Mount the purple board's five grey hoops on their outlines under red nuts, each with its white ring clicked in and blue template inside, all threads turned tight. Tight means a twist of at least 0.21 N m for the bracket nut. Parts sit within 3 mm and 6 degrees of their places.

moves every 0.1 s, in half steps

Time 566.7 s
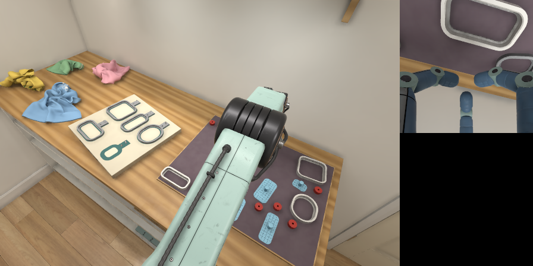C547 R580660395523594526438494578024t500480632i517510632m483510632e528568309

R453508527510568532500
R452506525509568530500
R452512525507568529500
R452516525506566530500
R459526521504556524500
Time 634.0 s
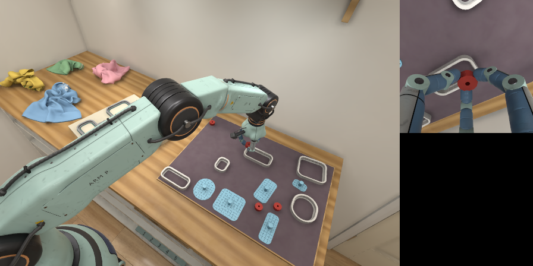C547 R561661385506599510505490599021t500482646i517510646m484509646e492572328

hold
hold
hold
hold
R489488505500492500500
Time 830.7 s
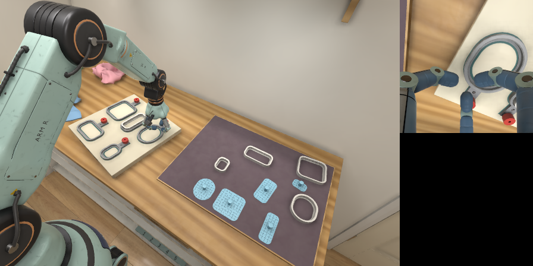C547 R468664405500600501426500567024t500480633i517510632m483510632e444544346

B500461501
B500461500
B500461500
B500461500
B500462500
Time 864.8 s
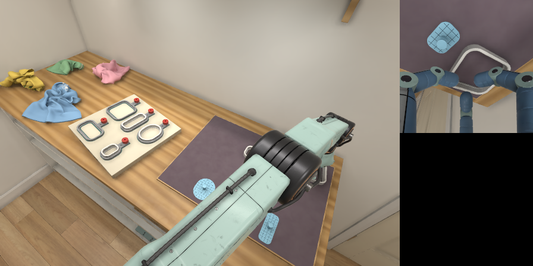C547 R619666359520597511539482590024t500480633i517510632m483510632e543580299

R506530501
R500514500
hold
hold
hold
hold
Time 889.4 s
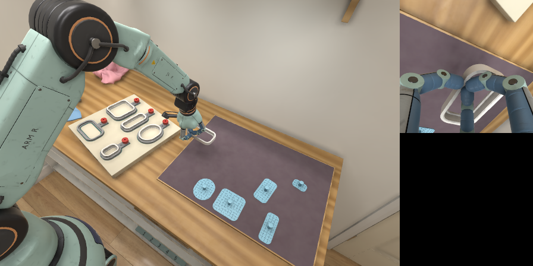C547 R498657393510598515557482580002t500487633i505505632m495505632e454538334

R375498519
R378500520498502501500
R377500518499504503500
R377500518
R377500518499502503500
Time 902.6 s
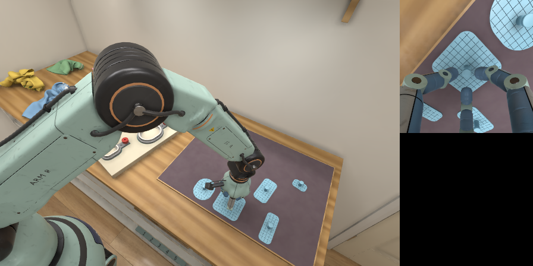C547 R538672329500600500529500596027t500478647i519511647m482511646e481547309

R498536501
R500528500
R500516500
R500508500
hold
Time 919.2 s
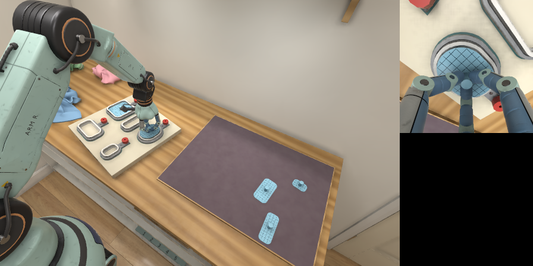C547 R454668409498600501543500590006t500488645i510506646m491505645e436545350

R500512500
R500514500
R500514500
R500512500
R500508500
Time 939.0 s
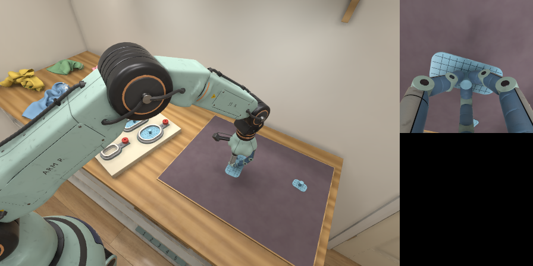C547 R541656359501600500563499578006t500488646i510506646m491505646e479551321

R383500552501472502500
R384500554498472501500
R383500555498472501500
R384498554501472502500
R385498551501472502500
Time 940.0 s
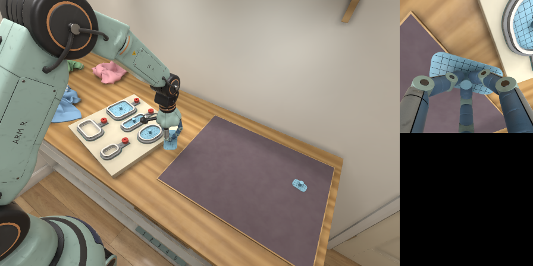C547 R477656389501600500513500599006t500488646i510506646m491505646e446534335

R381500545501472502500
R382500544499472503500i476485482
R381500542499470503500
R380500540501472502500
R379500536501472502500
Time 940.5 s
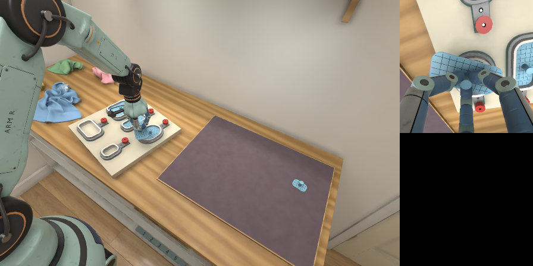C547 R444656400501600500486500599006t500488646i510506646m491505646e430532341

R377500533501472502500
R375500529500472500500
R375500526500472500500
R376500524499472503500
R375500522499472503500
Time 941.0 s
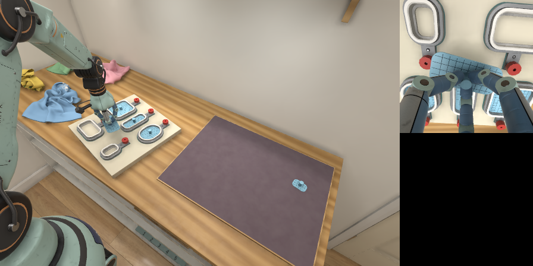C547 R409656408501600500460500592006t500488646i510506646m491505646e413534346

R375506519501472502500
R383516519501472502500
R405534516501478502500
R436550509501486502500
R469546504
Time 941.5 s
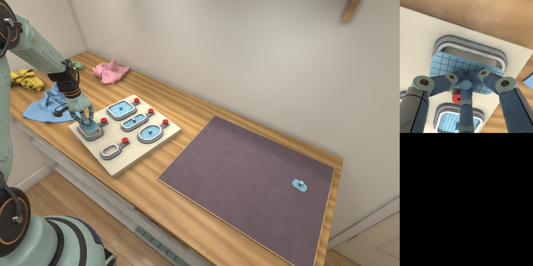C547 R384665412501600500443500582006t500488646i510506646m491505646e399541351

R492534503501498502500
R500518500
hold
hold
hold
R501500502
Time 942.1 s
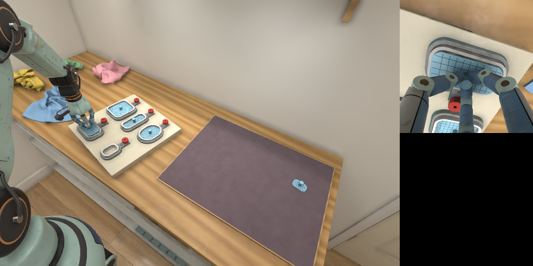C547 R383668412500600501443499582006t500488646i510506646m491505646e398544353

R499500503500502500500
R499500503
hold
R500506500
R500512500
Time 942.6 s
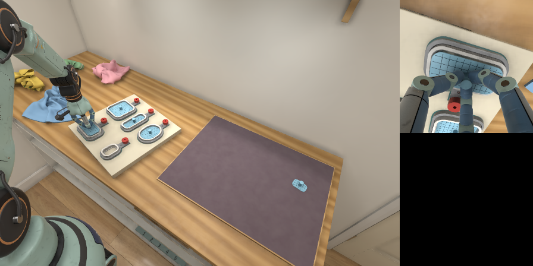C547 R383669413500600501443499582006t500488646i510506646m491505646e398544354

R500514500
R500514500
R500512500
R500508500
R500504500
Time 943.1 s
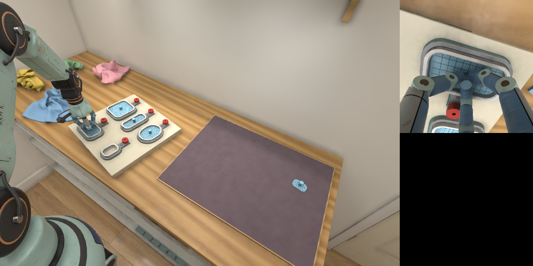C547 R383672413500600501443499582006t500488646i510506646m491505646e398546355

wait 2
Rt500515492i481488487m519489487
Rt500505497i493496496m507496496
Rt500499500i501500500m499500500
Rt500497500i503502500m498502500
Rt500495500i504502500m496503500
Rt500492500i507504500m492505500
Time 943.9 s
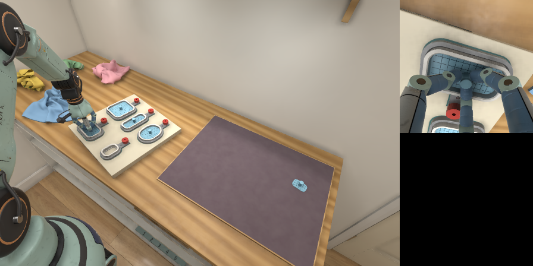C547 R383672413500600501443499582015t500483646i513508646m488507647e398546355

Rt500494500
Rt500497500m495503500
R500498500
R501490502m497501501
R501480502t500499501m496502501
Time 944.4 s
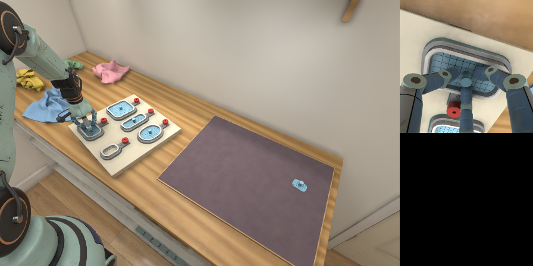C547 R384670413500600501443499582026t500479646i518511647m482510647e398546355

R500466500m498501500
R499458498
R500470500
hold
hold
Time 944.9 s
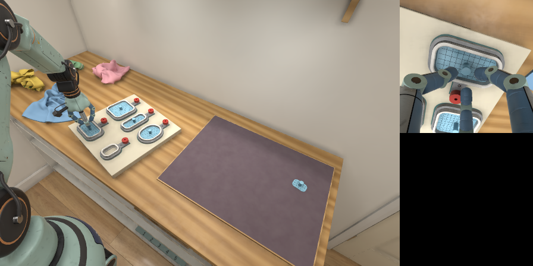C547 R384664413500600501443499582028t500478647i518511647m480511646e398542352

hold
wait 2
Rm501500500 B500498500
B500494500
B500489500
B500485500
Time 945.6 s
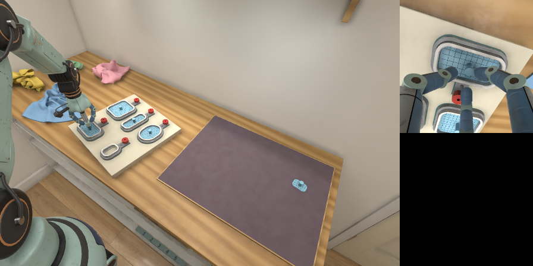C547 R385664412500600501443499582028t500478647i518511647m481511646e400542351

B500482500
B500479500
B500475500
B500472500
B500469500
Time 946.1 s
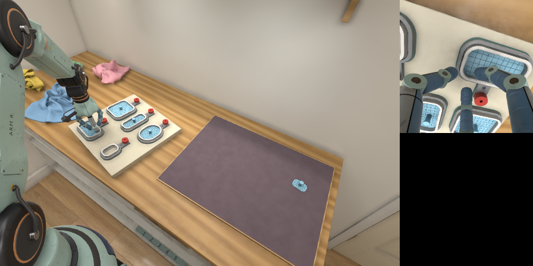C547 R396664405500600501443499582028t500478647i518511647m481511646e411542344

B500467500
B500466500
B500464500
B501462500
B501462500
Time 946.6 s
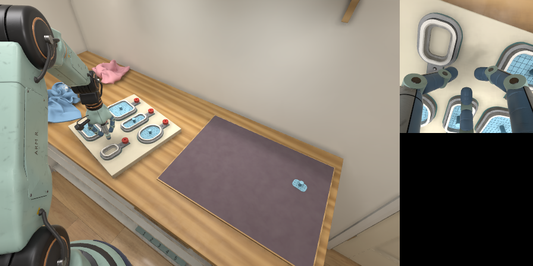C547 R413664395500600501443499582028t500478647i518511647m481511646e428542334

B500462500
B500463500
B500465500
B500466500
R498500501 B500467500
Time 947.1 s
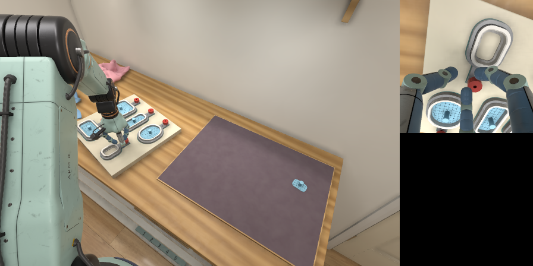C547 R430664385500600501443499582028t500478647i518511647m481511646e445542324

B500469500
B500472500
B500475500
B500478500
B500482500
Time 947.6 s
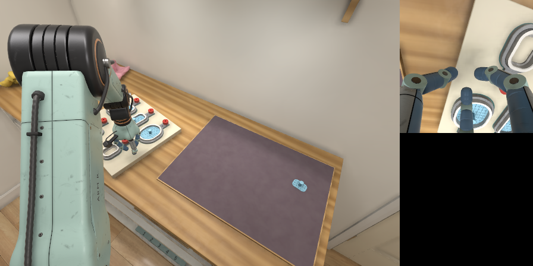C547 R443664377500600501443499582028t500478647i518511647m481511646e458542316

B500486500
B500490500
B500494500
hold
hold
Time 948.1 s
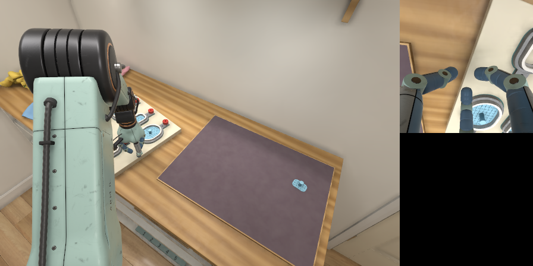C547 R447663374500600501443499582028t500478647i518511647m481511646e462542313

R500498500
R511488498500504500500
R527478496500508500500
R558478492500518500500
R589482488500528500500
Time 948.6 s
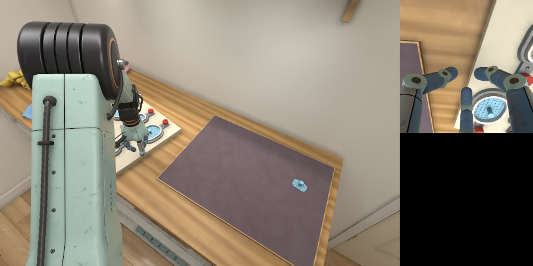C547 R453660373500600501450499586028t500478647i519511647m481511646e465539311

R611488485500536500500
R622494485500540500500
R626498482500540500500
R627500481497542499500
R630500482497542499500
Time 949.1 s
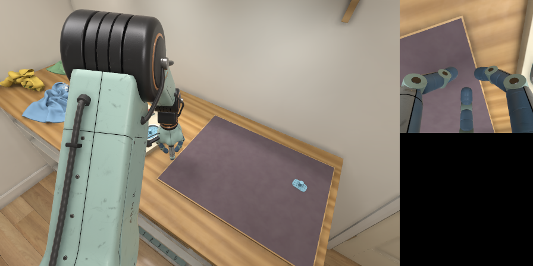C547 R486658368499600501485499599028t500478647i519511647m481511646e482535307

R629500483499540498500
R627500481501542497500
R626502482499542498500
R629500483500542500500
R627500481500540500500
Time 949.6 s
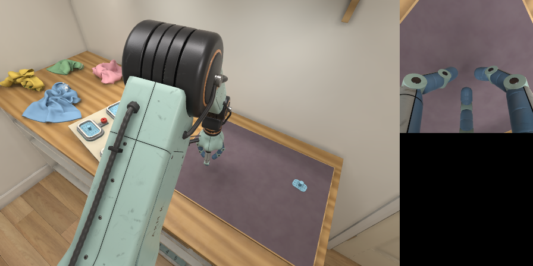C547 R522658363499600500524500597028t500478647i519511647m481511646e500537304

R627500481501540497500
R626502482499540498500
R627500484499540498500
R629500483499542498500
R627500481501542497500
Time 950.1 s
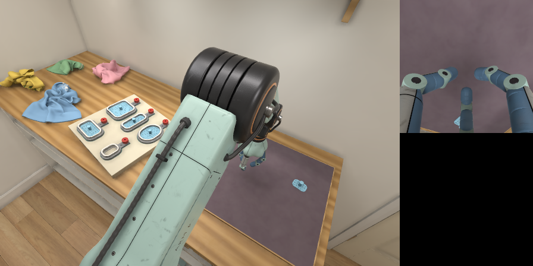C547 R557658358499600500560501580028t500478647i519511647m481511646e517544302

R627502481501540497500
R626502482499540498500
R626502482499542498500
R629506483501542497500
R624512484502540499500
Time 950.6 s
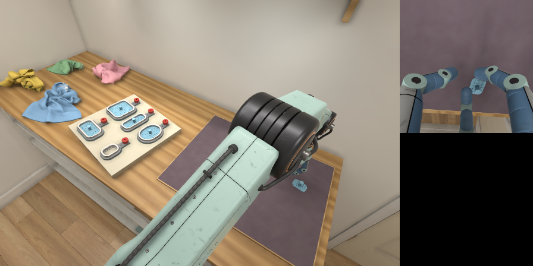C547 R593659352500600500586500551028t500478647i519511647m481511646e535561299

R604526485500532500500
R580538489499526498500
R545538496501516497500
R518532498
R504518499
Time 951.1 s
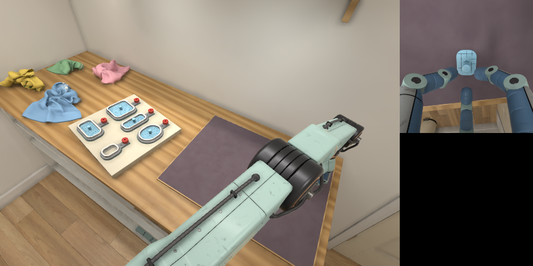C547 R611667350499600500595501532028t500478647i519511647m481511646e545583298

hold
R501500502
hold
hold
R497514499500502500500
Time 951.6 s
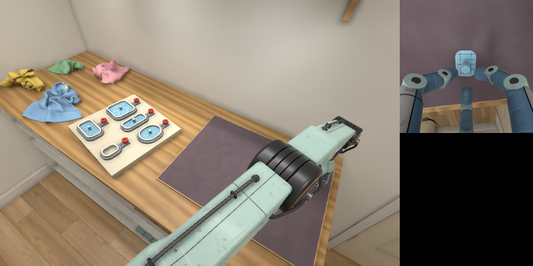C547 R611668350500600500595500532028t500478647i519511647m481511646e545583298

R494528502
R496534501
R498532501
R500526500
R500518500
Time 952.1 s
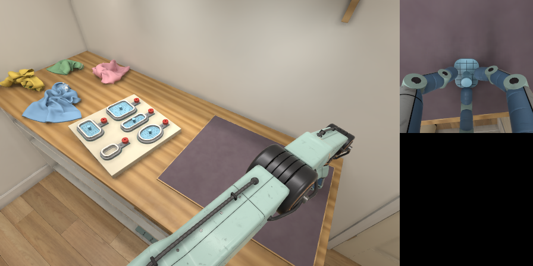C547 R610676350500600500595500532028t500478647i519511647m481511646e546588298

hold
hold
Rt500506499i496497500m504497500
hold
Rt500506500i496497500
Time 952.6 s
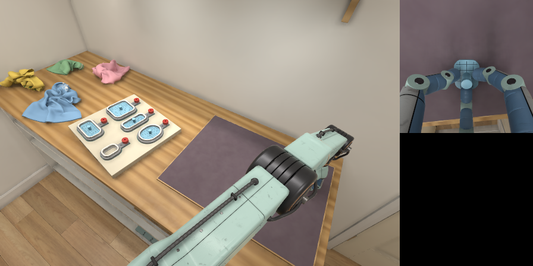C547 R610676350500600500595500532019t500483646i516509647m484509646e546588298

Rt500505500i495498500m504498500
Rt500504500i495498500m504498500
Rt500505500i495498500m504498500
Rt500505500i495497500m504497500
Rt500501499i498499499m501499499
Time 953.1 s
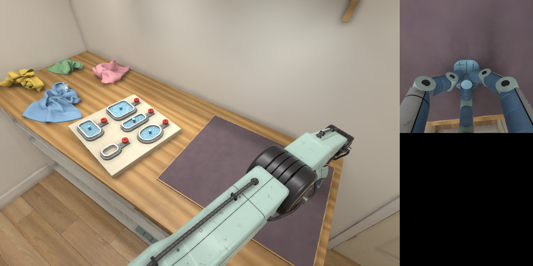C547 R610676350500600500595500532010t500488647i511507648m488507647e546588298

Rt500508496i489493493m511494494
Rt500515490i480488485m520489486
Rt500520487i474485480m526485481
Rm525486482
Rt500518489m524486482
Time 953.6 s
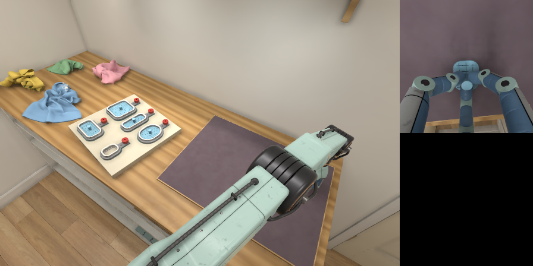C547 R610676350500600500595500532006t500490645i509506646m489506646e546588298

hold
hold
R500484500
R498462501
R491432501500498500500
R476414504500494500500
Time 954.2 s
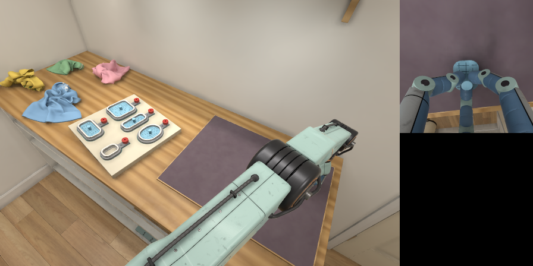C547 R610668350500600500595500532006t500490645i509506646m489506646e545582298

R436424509500486500500
R398448516500478500500
R376470521501472502500
R373488519499470503500
R371496520499470503500
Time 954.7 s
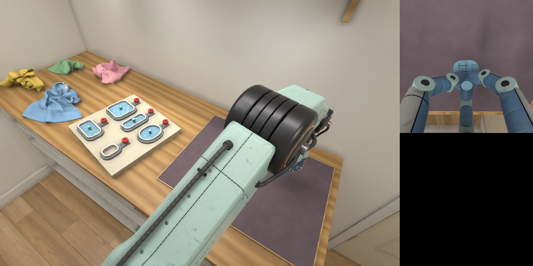C547 R583656354500600501586499551006t500490645i509506646m489506646e529553299

R371498520499470503500
R371500520501472502500
R372500522501472502500
R369498521499470503500
R371498520499470503500
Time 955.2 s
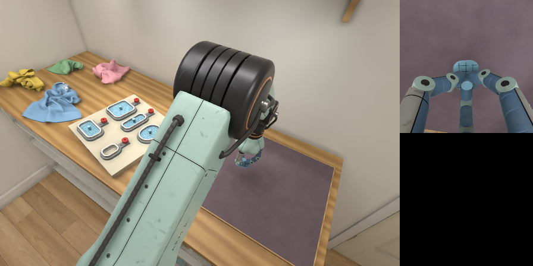C547 R547656360499600501568499573006t500490645i509506646m489506646e512540302

R369500521501470502500
R369500521501470502500
R371500520501470502500
R372500522501470502500
R369500521501470502500
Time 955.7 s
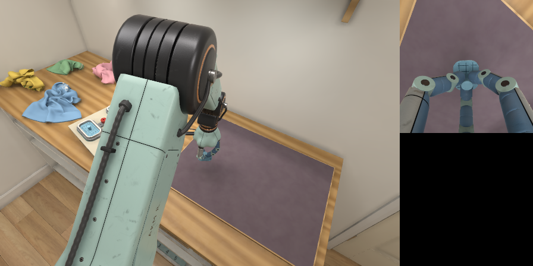C547 R511656366499600502544499590006t500490645i509506646m489506646e494535305

R373500519501472502500
R373500519501472502500
R372500522501470502500
R369500521501470502500
R369500521501470502500
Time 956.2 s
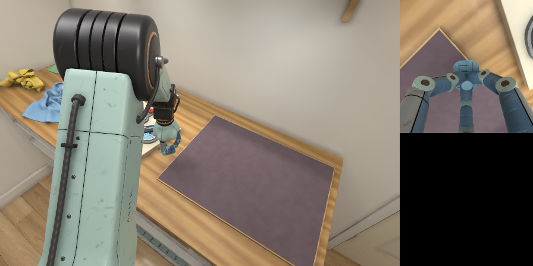C547 R475656372499600502518498598006t500490645i509506646m489506646e477534308

R369502521503470501500
R371502520503472501500
R371500520501472502500
R371502520502470503500
R371508520501470502500
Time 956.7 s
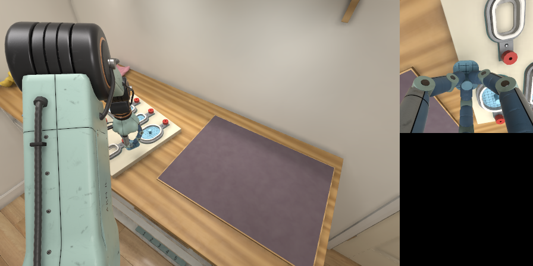C547 R439656378498600503489496599006t500490645i509506646m489506646e459540311

R378514520503472501500
R400534517503478501500m525487482
R432550510501484502500
R465548505501490502500
R491536501
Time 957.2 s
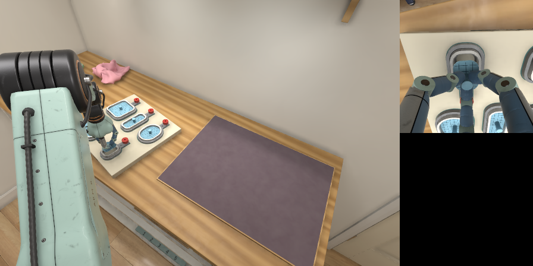C547 R416665382497600504471496596006t500490645i510506646m490507646e446552316

R502520499
hold
hold
hold
R500498500501502502500
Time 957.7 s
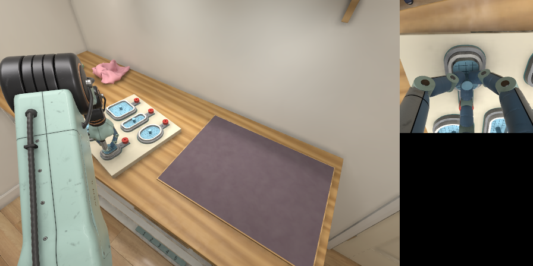C547 R416668382497600504471495596006t500490645i510506646m490507646e446553317

R499498498501504502500
R499498498
hold
R500508500
R500514500
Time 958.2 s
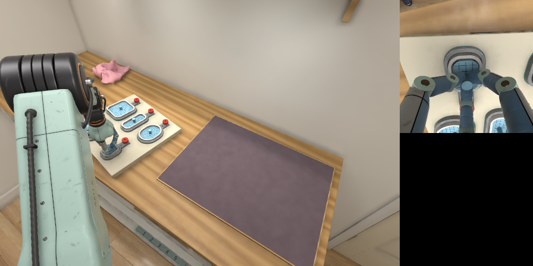C547 R416669381496600505473495596006t500490645i510506646m490507646e446553317

R500514500
R500512500
hold
hold
hold
Rt500509495i486492491m513492492
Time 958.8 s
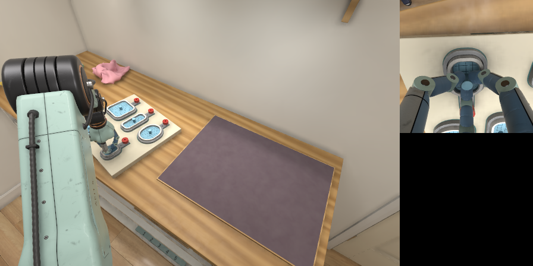C547 R416671382496600505473494596006t500490645i510506646m490507646e446554317

Rt500499500i499500500m501500500
Rt500498500i502501500m498501500
Rt500496500i503502500m497502500
Rt500493500i507504500m494504500
Rt500492501i508504500m493504500
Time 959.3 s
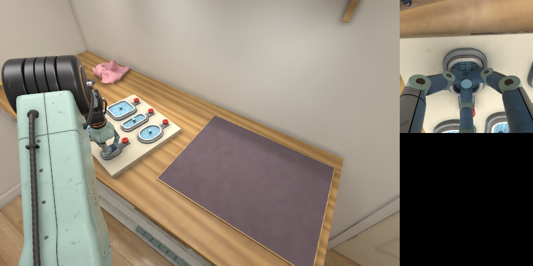C547 R416671382496600505473494596017t500483645i514508646m485509646e446554317

Rt500495501i505503500m496502500
Rt500496502i504502501
R500494500t500495501i503502501
R500478500t500495502i504503502m500500501
R500452500t500482501i512507501m490506501
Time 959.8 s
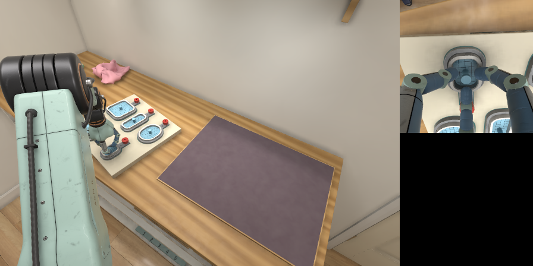C547 R416667382496600505473495596028t500478647i519511647m482511646e446553317

R500424500t500475500i520512500m479512500
R492424506502512496500t500468499i528516499m470517500
R475446517506536491500t500466499i532519499m466519499
R463470527512554489500t500464500i534520500m465520500
R460490530517560489500t500473499i526515499m474515499
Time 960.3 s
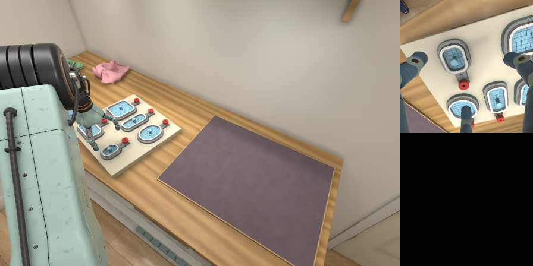C547 R411652386505599511502489599128t500427648i562536648m438536648e443547312

R459498528519562489500t500484499
R459500528522562493500
R460504530524562493500
R461512529525560495500t500501500
R465528524525552498500t500501500
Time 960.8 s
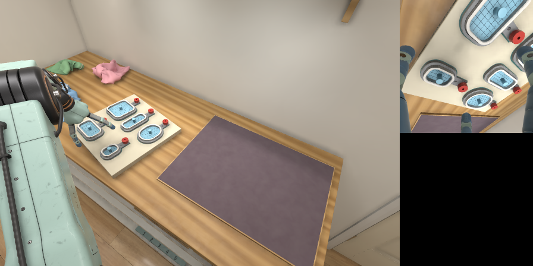C547 R400654394521595524553468578142t500418646i571541646m429541646e432558313

R475548517519536499500
R487554509512520499500
R495544503
R498526501
R500510500
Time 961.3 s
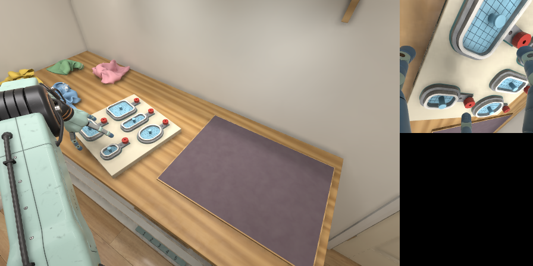C547 R398664396525593527563463568142t500418646i571541646m429541646e426569315

hold
hold
R502518499500502500500
R506534501
R514536510
